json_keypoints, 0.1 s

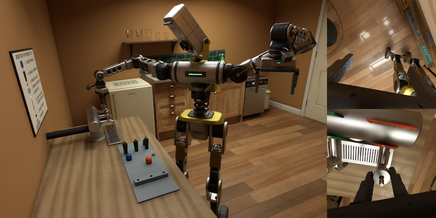R 118 -674 201, 0 0 -100, -37 -93 0, 32. L 331 374 423, 0 0 -100, 0 -100 0, 110. Base. Camera 1198 307 641, -85 -40 -34, -41 91 -5
{"right": {"points": [118.3, -674.1, 321.4, 128.0, -650.2, 201.4, 108.7, -698.0, 201.4]}, "left": {"points": [330.7, 373.9, 542.9, 330.8, 308.8, 423.0, 330.7, 438.8, 422.9]}, "base": [0.0, 0.0, 0.000]}

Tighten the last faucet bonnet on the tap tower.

{"right": {"points": [117.7, -674.7, 321.4, 121.7, -665.4, 201.4, 113.9, -683.9, 201.4]}, "left": {"points": [330.5, 373.7, 543.1, 330.6, 308.6, 423.1, 330.5, 438.6, 423.1]}}
